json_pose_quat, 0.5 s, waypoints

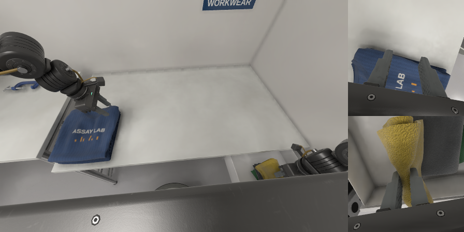R 195 -513 803, 0 8 -100, 1 -100 -8, 13. L 494 261 1012, 14 -26 -96, -99 -1 -14, 41. Base. Head -5 55. Camera 122 -6 1453, 57 -5 -82, -9 -100 0
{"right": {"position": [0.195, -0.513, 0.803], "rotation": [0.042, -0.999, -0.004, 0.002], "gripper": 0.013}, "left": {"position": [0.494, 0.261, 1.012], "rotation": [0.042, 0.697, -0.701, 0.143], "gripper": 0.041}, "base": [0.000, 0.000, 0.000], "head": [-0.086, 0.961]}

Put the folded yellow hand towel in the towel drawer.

{"right": {"position": [0.196, -0.581, 0.749], "rotation": [0.068, -0.998, -0.007, 0.000], "gripper": 0.007}, "head": [-0.084, 0.960]}
